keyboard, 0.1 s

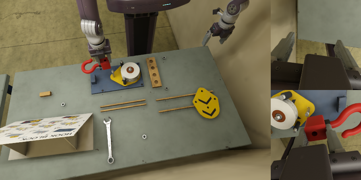R -161 635 441, 1 100 1, -98 2 -22, 45. L 436 666 585, 0 100 -1, -99 0 -15, 94. Base. Camera 816, 0 92 40, 100 0 0

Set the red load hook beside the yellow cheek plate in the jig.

R> d6 f4 e1 x10
